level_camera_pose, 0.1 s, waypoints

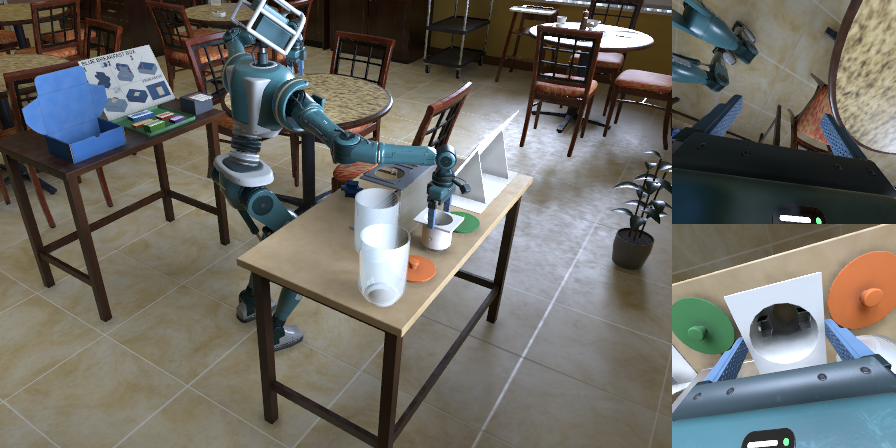R 336 893 1545, 1 100 0, -56 0 -83, 105. L -169 704 2444, 0 100 0, 30 0 95, 110. Base. Camera 1009, 0 51 86, 100 -1 0
R584723636501600500444500417105 L458676861500600500530500595110 B500500500

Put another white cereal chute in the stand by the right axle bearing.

R586713638500600499445499417096 L458676861501600500530500595110
